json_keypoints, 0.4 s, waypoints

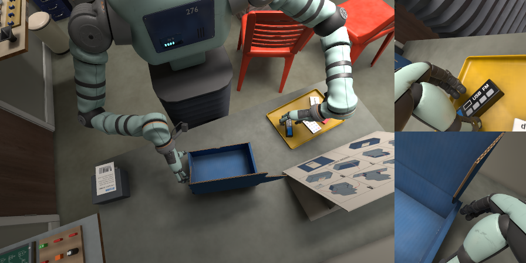R 390 -113 111, 2 27 -96, 99 -16 -3, 81, tips 13 -11 103, 18 89 104, 3 89 105. L 314 343 32, -1 -1 -100, 35 94 -1, 39, tips 13 -14 104, 18 -65 105, 3 -67 105. Base. Camera 555 -33 803, -38 -1 -93, 25 96 -11
{"right": {"points": [388.2, -146.0, 225.9, 340.9, -104.9, 111.9, 440.1, -121.2, 109.2], "thumb": [12.6, -10.6, 103.2], "index": [17.9, 88.7, 104.4], "middle": [3.0, 89.3, 105.1]}, "left": {"points": [314.5, 344.3, 152.5, 323.8, 371.3, 32.2, 303.3, 315.7, 32.7], "thumb": [13.0, -14.1, 104.3], "index": [17.5, -65.3, 105.3], "middle": [3.5, -66.6, 105.3]}, "base": [0.0, 0.0, 0.000]}

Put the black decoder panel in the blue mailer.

{"right": {"points": [388.2, -146.1, 225.9, 340.7, -104.9, 112.0, 439.9, -121.2, 109.1], "thumb": [12.7, -10.8, 103.4], "middle": [3.1, 89.5, 105.1]}, "left": {"points": [315.1, 342.9, 137.0, 325.1, 372.2, 17.0, 303.7, 314.2, 17.0], "thumb": [12.9, -11.6, 104.7], "index": [17.5, -67.0, 105.0], "middle": [3.4, -66.3, 105.3]}, "base": [0.1, 0.0, 0.000]}
